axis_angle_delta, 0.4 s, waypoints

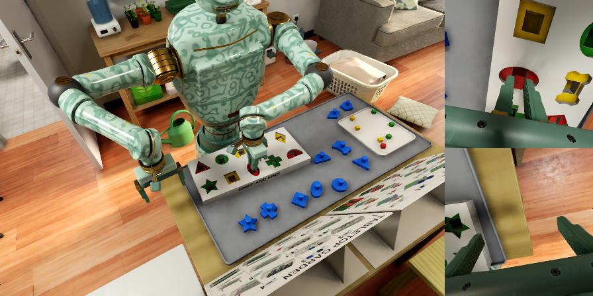R 439 -399 121, 0 0 -100, 1 -100 0, 110. L 460 -90 69, 0 0 -100, -100 9 0, 15. Base. Camera 959 -399 789, -63 26 -73, 46 88 -9

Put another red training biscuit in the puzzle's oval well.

right position: 0.0 0.0 0.0
left position: -0.1 0.1 -2.1; rotation: -0.38 -0.48 -0.79 0.2; gripper: 1.4
base: 0.0 0.0 0.0
